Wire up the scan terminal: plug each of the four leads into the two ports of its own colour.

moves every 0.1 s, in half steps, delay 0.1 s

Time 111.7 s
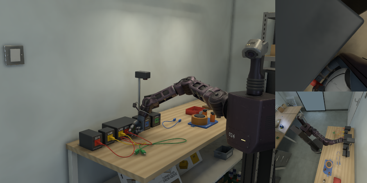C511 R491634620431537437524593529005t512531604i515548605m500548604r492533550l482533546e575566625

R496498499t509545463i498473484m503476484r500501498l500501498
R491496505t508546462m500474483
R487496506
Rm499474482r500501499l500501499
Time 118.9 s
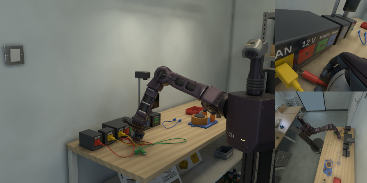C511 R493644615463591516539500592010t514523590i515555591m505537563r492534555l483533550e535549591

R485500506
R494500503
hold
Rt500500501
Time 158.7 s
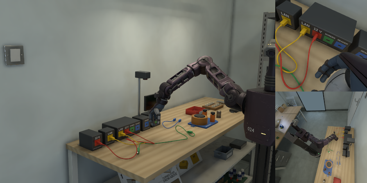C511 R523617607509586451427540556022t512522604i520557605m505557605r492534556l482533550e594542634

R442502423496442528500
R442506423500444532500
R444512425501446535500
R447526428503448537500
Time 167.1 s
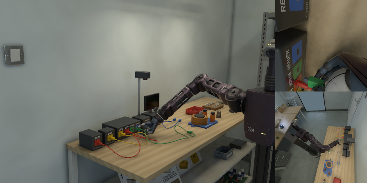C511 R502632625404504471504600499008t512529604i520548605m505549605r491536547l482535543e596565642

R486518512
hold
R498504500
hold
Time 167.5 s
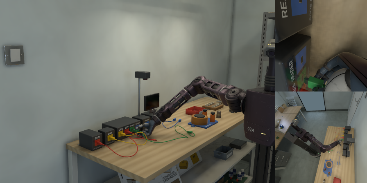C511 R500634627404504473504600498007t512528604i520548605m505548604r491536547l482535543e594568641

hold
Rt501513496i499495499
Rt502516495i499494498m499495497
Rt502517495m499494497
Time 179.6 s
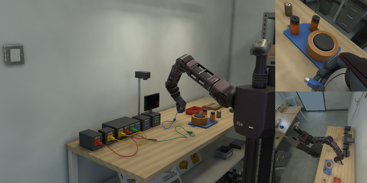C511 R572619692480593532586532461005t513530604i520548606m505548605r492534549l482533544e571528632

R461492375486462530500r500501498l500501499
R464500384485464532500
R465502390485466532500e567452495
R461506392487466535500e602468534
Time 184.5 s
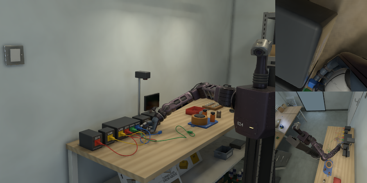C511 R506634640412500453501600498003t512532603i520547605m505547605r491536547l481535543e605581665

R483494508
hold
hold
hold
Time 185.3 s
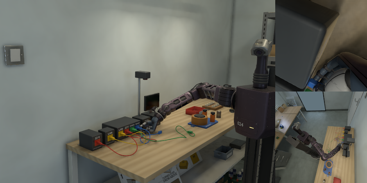C511 R506634640412500453501600498003t512532603i520547605m505548605r491536547l481535543e605580665

hold
R500498498
hold
hold
Rt504528485i497485493m499486492
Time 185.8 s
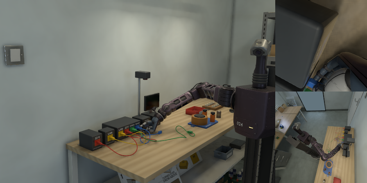C511 R506634640411500454500600499003t512532603i520547606m505548605r491536547l481535543e605580665

Rt499500500i500499500m500499500
Rt500498500i500502500m499502500
Rt500496500i500504500m497503500
Rt500493500i500507499m499508499r500500501l500500501
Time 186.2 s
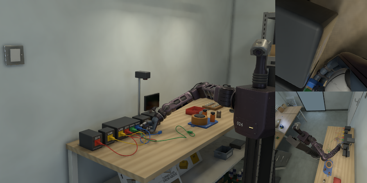C511 R506634640411499454500600499009t512529604i520551606m506550606r491536547l481535543e605580665

Ri500506499m499509499r500498505l501498502
Ri500504500m499509500r500499503l501499504
Ri500501500m499509500r500498505l501499503
R512506502i500499500r500500503
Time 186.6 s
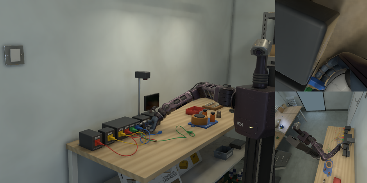C511 R506633640411499454500600499019t512523604i520556605m505553604r491535551l482533546e605580665

R527504508t501500501m500509501l500500501
R547492509m500510501r500500502l500500501
R561472500m500510501l500500501
R563450483l500500501
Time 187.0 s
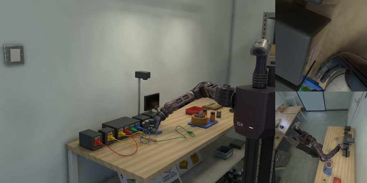C511 R513631641411500454500600499023t513523605i520555605m505561605r491534554l482533548e612577666

R558432464m500498500r500500501l500500501
R555424453m500493500l501500501
R553420451l501500501
R542436461m500496500
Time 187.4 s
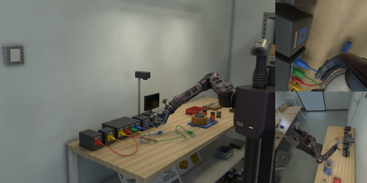C511 R525616634411500454500600499021t513523605i520555605m505557605r491534555l482533549e621560665

R523466479r500499500l500500501e523476493
R505492493e514506502
hold
hold
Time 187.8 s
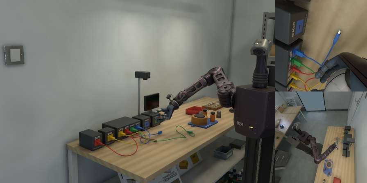C511 R528612632411499454500600498020t513523605i520555605m505556605r492533555l482533550e624556664

R501500496502506488500i500501500
R500502498501512476500
R501504496501520464500e432398464
R501506496500526456500
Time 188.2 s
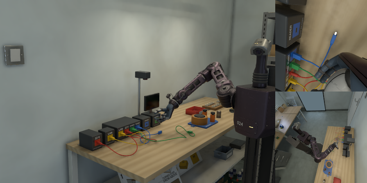C511 R528613632409512460514599499020t513523605i520556605m505556605r492533555l482533550e616543660

R501506496501532450500
R500506498503536448500
R500508498503538450500
R498508498503540452500
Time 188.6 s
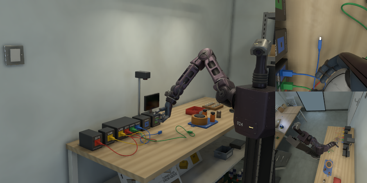C511 R528615633412544483546588493020t513523605i520556605m505556605r492533555l482533550e599525647

R498510498503540452500
R498510498504542454500
R498510498504542454500
R496510497504544456500
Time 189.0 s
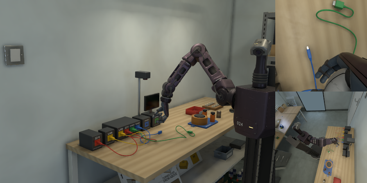C511 R528618633430571507568570478020t513523605i520556605m505556605r492533555l482533550e585520636

R494510497506544456500
R494512497506544456500
R494512497508542457500
R494512497508542457500
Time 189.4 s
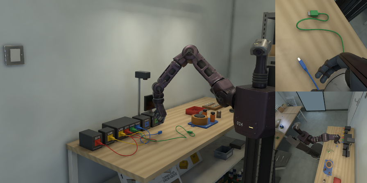C511 R528621634460587528577549458020t513523605i520556605m505556605r492533555l482533550e572524629

R494514497508542455500
R494514497510542455500
R496520499509532465500
R500524500505520478500
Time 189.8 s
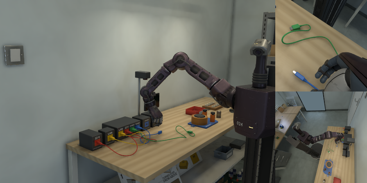C511 R528625634496591541574530440020t513523605i520556605m505556605r492533555l482533550e559534623

R502518500501510490500
hold
hold
hold
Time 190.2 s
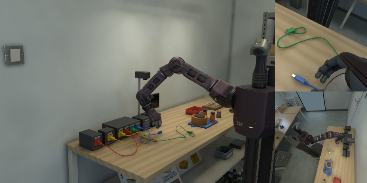C511 R528627634502591541573527437020t513523605i520556605m505556605r492533555l482533550e556538622

R502498500
hold
R502498502
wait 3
R520516513502498500500
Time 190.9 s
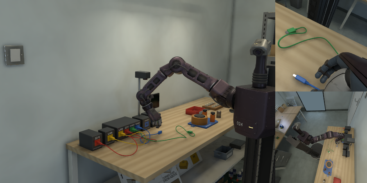C511 R528627635502591541573527437020t513523605i520556605m505556605r492533555l482533550e557538623

R539532526
R541542528
R529542520500498502500
R517542510
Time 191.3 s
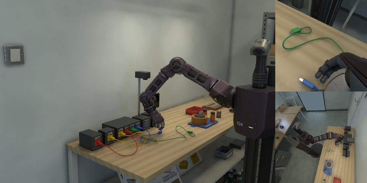C511 R534633639501591542573528438020t513523605i520556605m505556605r492533555l482533550e558540626

R508536503
R502522498
R500508498
hold
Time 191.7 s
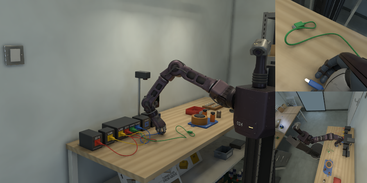C511 R535639640501591542574528438020t513523605i520556605m505555605r492533555l482533550e557543627

hold
Rm501501500
hold
R500500498
hold
Rm500501501
R500500498
hold
Rm499502501
Rt500506499i500495500m499496500
hold
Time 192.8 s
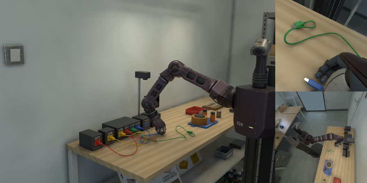C511 R535639640500591542574528438018t513524605i520555605m505554605r492533555l482533550e556543627

Rt500505500i500495500m500495500
Rt500503500i500495500m500496500
Rt500503500i500495500m500498500
Rt500499500i500495500m500501500
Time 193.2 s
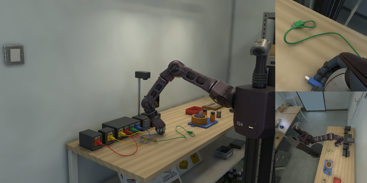C511 R535640640500591542574528438009t513528605i520549606m505550605r492533555l482533550e556543627

Rt500505499i499498499m500498499
Rt501512496i499496498m500495498r500501498l500500499
Rt502518494i499495497m500492497r500500497l501500498
Rt502516494i499493497
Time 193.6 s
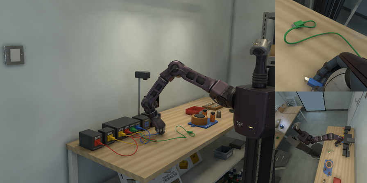C511 R535640640500591542574528438006t513530604i520549605m505549605r492534553l482533549e556543627

R502486498i498492497m499492497r500500498l501500498
R502462498m499492496r500500498l500500498
R504448499505492509500i498491497r500500498
R506452497513480524500m500492496r500500498l500500498
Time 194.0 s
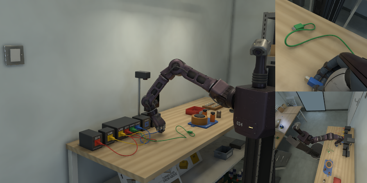C511 R535634640498591542574530440005t513531604i519549605m505549605r492534551l482533546e559538626

R508462497517468537500e543428484
R510470497519462541500t501514495r500501498l500501498e553436497
R510474499517458541500e555446508
R508476501515456540500e552454505
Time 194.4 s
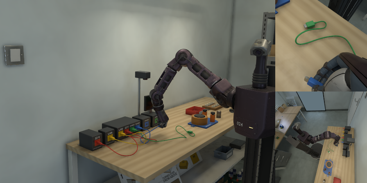C511 R535627640464580548575556464005t513531604i520549605m505549605r492534549l482534544e568525625

R506476501513454538500r500501499l500501499e546460500
R506476501511452536500e544464500
R506474503507450535500e556474522
R507474505503448533500e585496570
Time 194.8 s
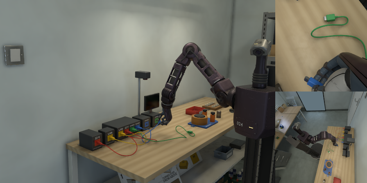C511 R535622640431563536565576491005t513531604i520549605m505549605r492535548l482535543e578517626

R505478509500448532500r500501499e610524606
R500484514497448534500
R496494516495448534500
R496508514493448533500
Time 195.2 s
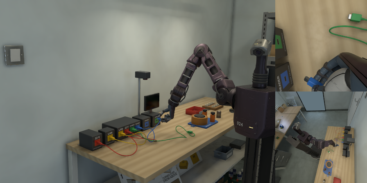C511 R535618642411546506546588509005t513531604i520548605m505549605r492536547l482535543e599523645

R496520512489448535500
R499528510487450535500e583596570
R499530508483452534500
R499530506481456534500e539584540
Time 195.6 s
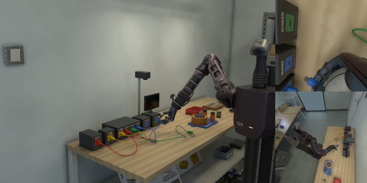C511 R534623643407522470520597511005t513531604i520548605m505549605r492536547l482535543e615541659

R497532506482462530500
R495532505487474522500
R498526502492484511500
hold
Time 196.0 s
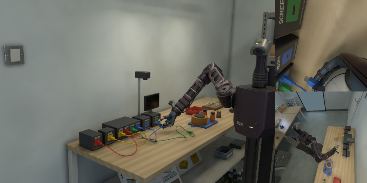C511 R534628644413504451503600503005t513531604i520548605m505549605r492536547l482535543e616552663

hold
hold
hold
R479504519497500504500
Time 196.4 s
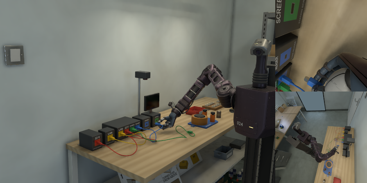C511 R534628644413504450502600503005t513531604i520548605m505549605r492536547l482535543e616552664

R458510539493498505500
R451516544493496507500
R459518537495498505500
R470520524497500504500
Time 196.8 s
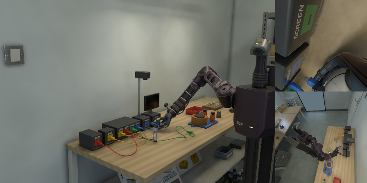C511 R526631652414498448498600499005t513531604i520548605m505549605r492536547l482535543e607556664

R482520516
R491512507
R496504501
hold
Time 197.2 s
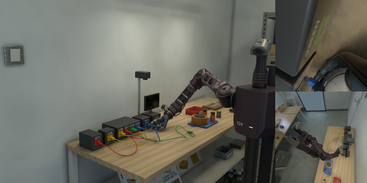C511 R524634654414497449498600498005t513531604i520548605m505548605r492536547l482535543e604559664

hold
R498502498
R498502500
R496502501
R491502505
